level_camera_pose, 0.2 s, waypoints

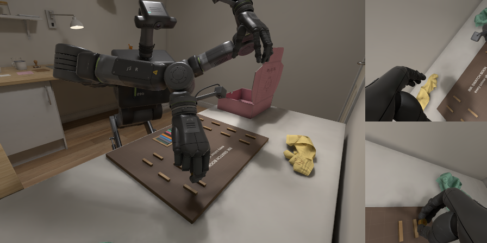R 41 292 350, 0 100 0, 26 0 -97, 7, tips 15 35 124, 23 56 126, 6 58 125, -10 41 57, -22 41 52. L 215 53 654, 0 100 0, -47 0 88, 96, tips 15 12 123, 21 -106 124, 4 -106 125, -13 -107 122, -28 -104 102. Camera 1121, 2 42 91, 100 -4 0
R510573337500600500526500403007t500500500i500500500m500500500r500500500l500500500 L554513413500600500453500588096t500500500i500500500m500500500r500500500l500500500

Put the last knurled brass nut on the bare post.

R509571345500600501557501418000t501511497i499494498m500495498r500501499l500501499
